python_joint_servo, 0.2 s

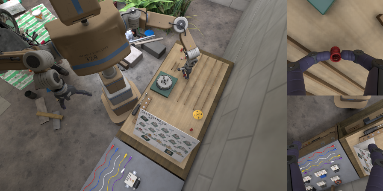R joints 143 27 -112 106 -83 46 72, 340 -227 1274, 0 0 -100, 0 100 0, 126, tips 0 -74 146, 0 74 147. L joints 83 59 -126 64 -49 13 87, 349 565 879, 0 0 -100, -97 25 0, 16, tips 0 17 130, 0 -15 130. Torso joints 630. Base. Camera 755 -20 1961, -36 16 -92, 48 88 -4
right.servo_j([2.503, 0.473, -1.950, 1.841, -1.456, 0.800, 1.255])
right.gripper.move(0.126)
right.move_thumb(0.000, -0.074, 0.146)
right.move_index(0.000, 0.074, 0.147)
left.servo_j([1.442, 1.033, -2.205, 1.119, -0.855, 0.233, 1.515])
left.gripper.move(0.016)
left.move_thumb(0.000, 0.017, 0.130)
left.move_index(0.000, -0.015, 0.130)
torso.move(0.630)
base.move(0.000, 0.000, 0.000)

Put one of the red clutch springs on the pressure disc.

right.servo_j([2.503, 0.474, -1.950, 1.842, -1.456, 0.799, 1.255])
left.servo_j([1.567, 1.106, -2.177, 1.291, -0.979, 0.152, 1.551])
left.gripper.move(0.001)
left.move_thumb(0.000, 0.016, 0.129)
left.move_index(0.000, -0.012, 0.129)
